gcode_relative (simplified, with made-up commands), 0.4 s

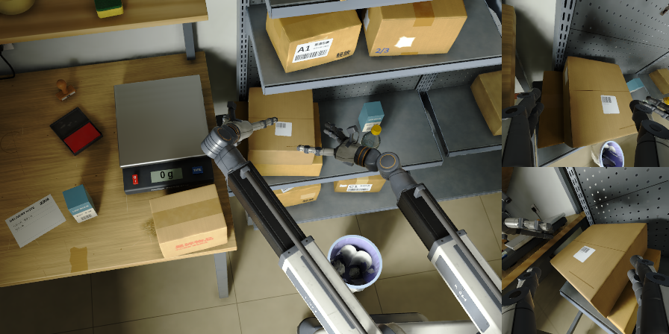R 712 206 237, 58 74 -33, 65 -67 -36, 126, tips 0 -75 146, 12 73 147, -12 72 148. L 760 406 270, 65 -40 -65, -23 -92 33, 126, tips 0 75 146, 12 -73 147, -12 -71 148. Camera -76 479 1680, 43 -4 -90, -5 -100 2

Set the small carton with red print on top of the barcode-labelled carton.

T1 G91 G1 X-54.8 Y34.0 Z39.1 A-0.9 B1.7 C1.5 S126.1
T2 G91 G1 X-55.9 Y38.3 Z64.6 A-1.4 B1.2 C0.7 S126.1
